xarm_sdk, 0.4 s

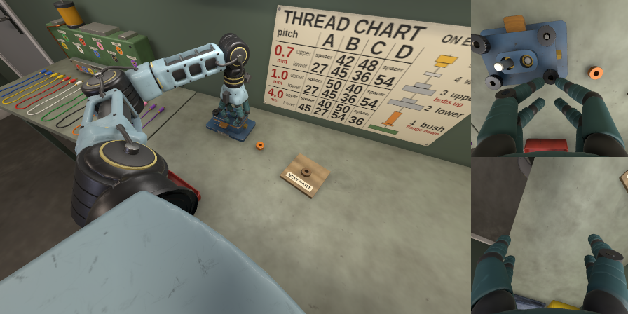R 376 -249 270, -1 0 -100, 66 75 -1, 112, tips 19 -66 131, 19 66 131, -19 66 131, -19 -66 131. L 438 418 99, 0 0 -100, 20 -98 0, 15, tips 19 16 131, 19 -15 131, -19 -15 131, -19 16 131. Base. Head 47 52. Camera 104 55 515, 42 44 -79, 73 -68 0
right.set_servo_cartesian([375.6, -249.4, 269.5, -179.7, -0.8, 139.0])
right.set_gripper_position(850)
right.move_thumb(18.6, -65.9, 131.1)
right.move_index(18.6, 65.7, 131.2)
right.move_middle(-18.6, 65.7, 131.2)
right.move_ring(-18.6, -65.7, 131.2)
left.set_servo_cartesian([437.6, 417.8, 99.0, -179.9, -0.1, 11.5])
left.set_gripper_position(114)
left.move_thumb(18.7, 15.9, 131.4)
left.move_index(18.6, -15.3, 131.5)
left.move_middle(-18.6, -14.9, 131.0)
left.move_ring(-18.6, 16.0, 131.2)
base.move(0.0, 0.0, 0.0)
head.move(46.8, 52.5)

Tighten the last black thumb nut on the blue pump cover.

right.set_servo_cartesian([375.6, -249.3, 269.6, -179.6, -0.8, 139.0])
left.set_servo_cartesian([447.9, 411.4, 116.0, -180.0, -0.1, 53.3])
left.set_gripper_position(248)
left.move_thumb(18.7, 24.8, 131.3)
left.move_index(18.6, -24.3, 131.5)
left.move_middle(-18.6, -24.7, 131.0)
left.move_ring(-18.6, 24.2, 131.2)
